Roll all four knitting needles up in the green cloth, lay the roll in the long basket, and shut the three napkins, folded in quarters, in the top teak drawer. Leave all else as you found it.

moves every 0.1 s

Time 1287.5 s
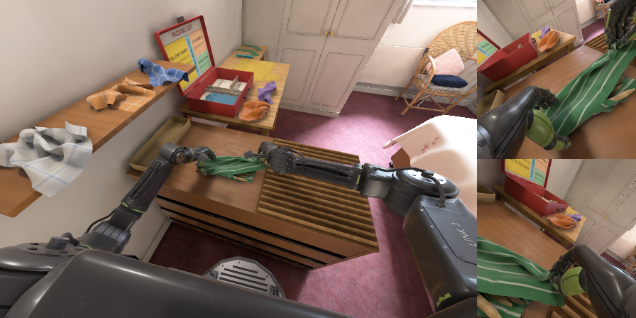C550 R523636364483596523511479597000t515543622i521555625m504555624r487551622l473553609e593575289 L466645361520598499469505405074t515498625i521409626m504408626r488408622l473408608e412617275 E512550

L500508498
hold
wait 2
Lt500497500i500503500m500504500r500503500l500502501
Li500501500m500501500
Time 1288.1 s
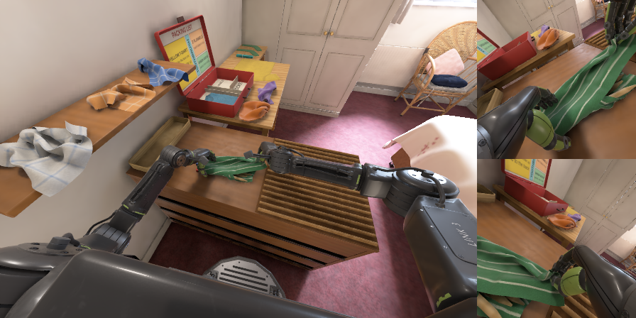C550 R523636364483596523511479597000t515543622i521555625m504555624r487551622l473553609e593575289 L466648361520598499469505405073t515497625i521409626m504409626r488409622l473408608e412617274 E512550

L501498499i500502500m500503500
Lt500498500m500501500
Lt500499500i500502500
Lt500497500i500501500m500501500
L500498499i500502500m500503500r500503500l500503500
Li500501500m500501500
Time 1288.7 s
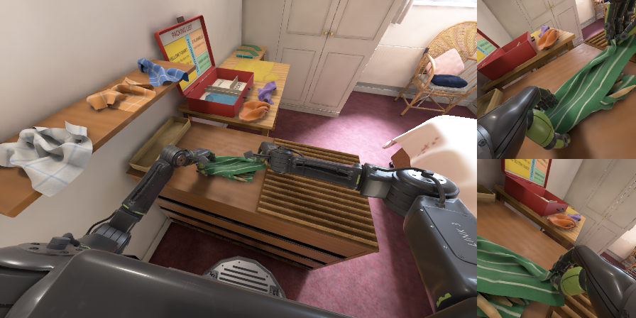C550 R523636364483596523511479597000t515543622i521555625m504555624r487551622l473553609e593575289 L466647360520598499469505405064t515492625i521413626m504413626r488413622l473412609e412617274 E512550

L500498499t500494500i500504500m500502500
Lt500500499i500499500m500501500r500501500
Lt500496500i500502500m500503500
Lt500502500i500501500m500501500
Lt500498501i500504500m500504500r500504500l500503500
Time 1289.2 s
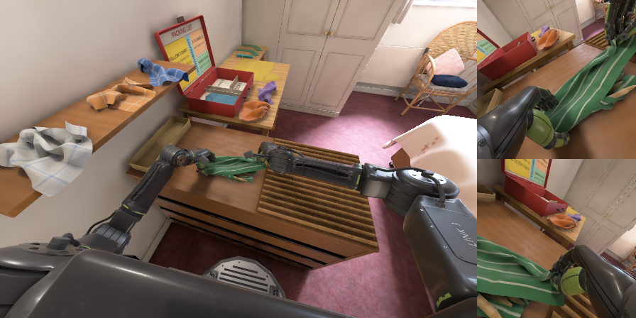C550 R523636364483596523511479597000t515543622i521555625m504555624r487551622l473553609e593575289 L466647360520598499469505405059t515490624i521415626m504415626r488414622l473413609e412617274 E512550

Lt500498500i500499500m500501500
L500498499t500493500i500501500m500501500r500505500l500504500
L500497499t500497500i500504500m500505500r500504500l499504500
Lt500496500i500504500r500505500l499505500
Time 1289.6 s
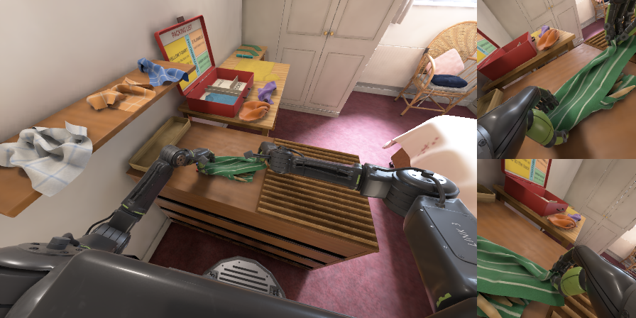C550 R523636364483596523511479597000t515543622i521555625m504555624r487551622l473553609e593575289 L466647360520598499469505405051t515485625i521418626m504420626r488421622l473419609e412617274 E512550

L501497499t500497500i500505500m500506500
L501497499t500496500i500505500m500506500r500505500l500505500
L501496499t500496500i500505500
L500496499t500496500i500506500m500505500r500505500l500505500
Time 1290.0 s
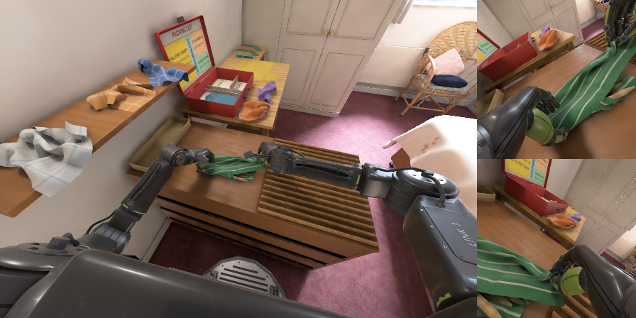C550 R523636364483596523511479597000t515543622i521555625m504555624r487551622l473553609e593575289 L466646360520598499469505405040t515480625i521424626m504426626r488426622l472424609e412617274 E512550

L500496499t500500499i500501500m500501500
L501496499t500495499i500504499m500503499r500504500l500504500
L501496499t500497500i500505500m500504500r500503500
L500496499t500497500i500505500m500505500r500505500l500505500
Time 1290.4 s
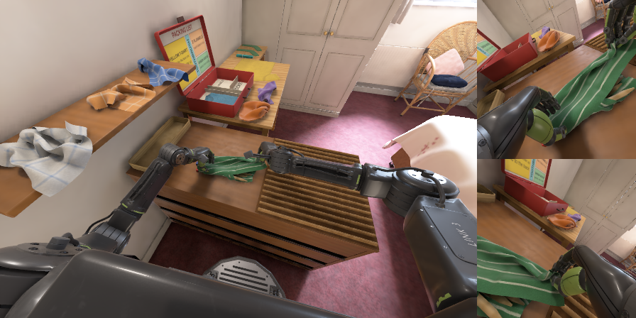C550 R523636364483596523511479597000t515543622i521555625m504555624r487551622l473553609e593575289 L466645360520598499469505405031t515477624i521430625m504431626r488431622l472429609e411617274 E512550

L500497499t500497500i500504500m500504500
L501497499t500496500i500506500m500506500r500505500l500505500
L501497499m500504500
L501496499t499496500i500505500m500505500r500505500l500505500
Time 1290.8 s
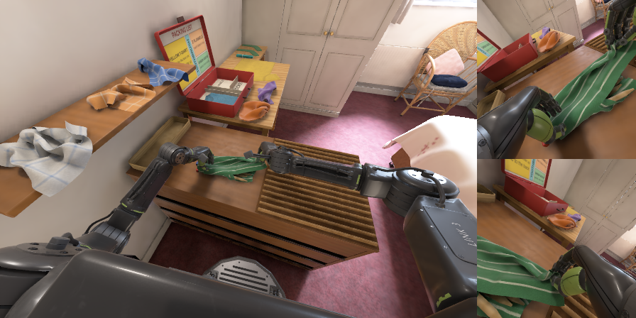C550 R523636364483596523511479597000t515543622i521555625m504555624r487551622l473553609e593575289 L466644360520598499469505405021t516473624i521436626m504437626r488436622l472434609e411616275 E512550

L500496499t499496500i500505500
L500497499t500496500i500506500m500505500r500505500l500505500
L500497499t500496500
L501497499t500496500i500506500m500506500r500506500l500504500
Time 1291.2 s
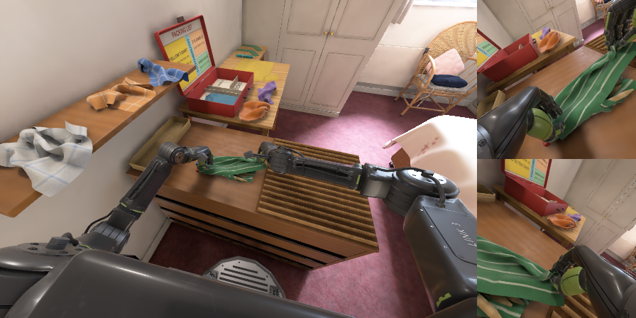C550 R523636364483596523511479597000t515543622i521555625m504555624r487551622l473553609e593575289 L466643360520598499469505405011t515468624i521442626m504442626r488441622l472439609e411616275 E512550

L501497499t500496500i500506500m500506500r500506500l500504500
L501497499t500496500i500506499m500506499r500506500l500504500
Lt500496500i500504499l500505500
Lt500496500m500502500
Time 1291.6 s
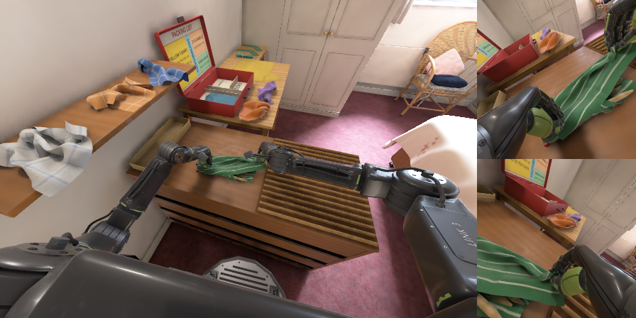C550 R523636364483596523511479597000t515543622i521555625m504555624r487551622l473553609e593575289 L466643360520598499469505405000t515463624i521449625m504449625r488449622l472445609e411616275 E512550

Lt500495500
L500498499t500495500
Lt500499500
Lt500495498i500504499m500502499
Lt501490496i499506498m500503498
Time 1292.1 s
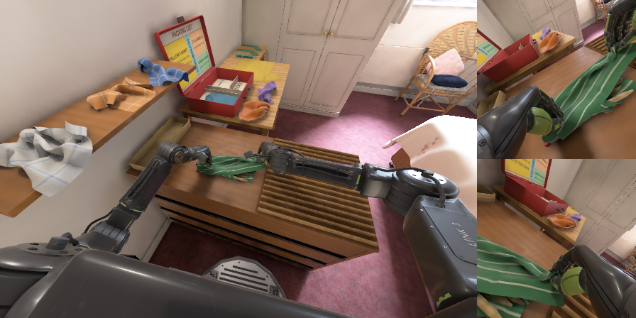C550 R523636364483596523511479597000t515543622i521555625m504555624r487551622l473553609e593575289 L466642360520598499469505405000t515460625i521448625m504449625r488449622l472447609e411616275 E512550

Lt501488496i499507498
Lt501493498i500505499m500501500
Lt501497499i500502499m500499500r500498500l500499500
L501498500t501501500i500499499m500496500r500496500l500496500
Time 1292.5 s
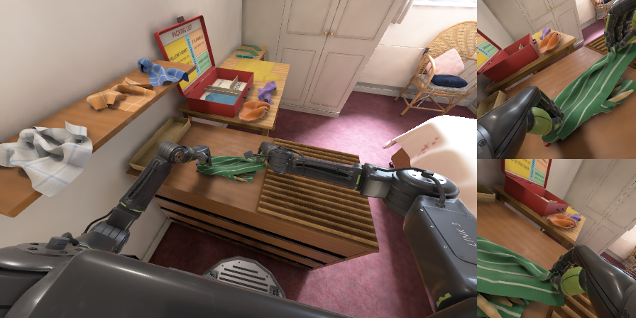C550 R523636364483596523511479597000t515543622i521555625m504555624r487551622l473553609e593575289 L466642360520598499469505405000t514459624i521450626m504450625r488448622l473446609e411616275 E512550

L502498500t500511500i500489500m500487500r500492499l500489500
L502499500499500501500t500504500i501491501m500494501r500496500l500496500
Lt500513501i500485500m500486501r500486500l500488500
L501498499t500504500i500495499m500497500r500495500l500496500
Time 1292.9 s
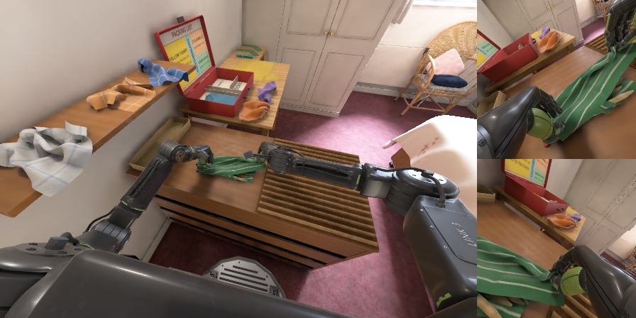C550 R523636364483596523511479597000t515543622i521555625m504555624r487551622l473553609e593575289 L467642361519598498469504405013t514467624i521439626m504439625r488439622l472437609e411616276 E512550

L502498499t501513500i500488499m500488500r500488500l500489500
L502498500499500500500t501502500i500498500m500498500r500498500l500498500
Lt500512500i500488500m500488500r500489500l500488500
L501498500t500503500i500497500m500497500r500497500l500496500
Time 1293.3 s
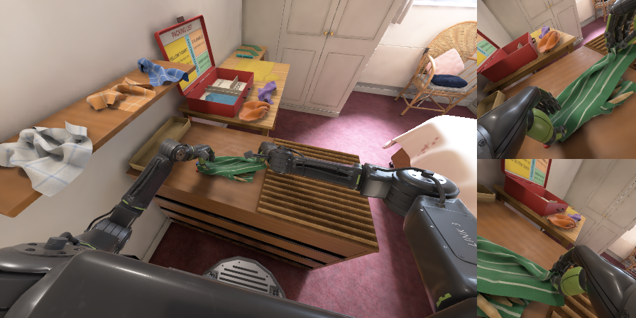C550 R523636364483596523511479597000t515543622i521555625m504555624r487551622l473553609e593575289 L467642361519598497469503405036t515479625i521428626m504427625r488427622l472425609e412616277 E512550

L502498500t500513500i500487500m500488500r500488500l501490500
L502499500499500501500t500503500i500497500m500498500r500497500l500498500
L501499500t500512500i500488500m500488500r500487500l500488500
L501498500t500502500i500498500m500497500r500497500l500495500
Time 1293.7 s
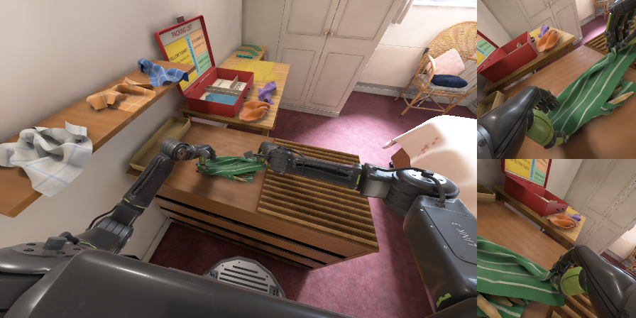C550 R523636364483596523511479597000t515543622i521555625m504555624r487551622l473553609e593575289 L468642361518598496469502405056t515489625i521417626m504418626r488417622l472414610e412616278 E512550

L502500500t500510500i500490500m500489500r500490500l500493499
L502502500499500500500t500504500i500496500m500496500r500496500
L502505500t500510499i500491499m500491499r500491499l499490497
L502507500t500506499l499493498
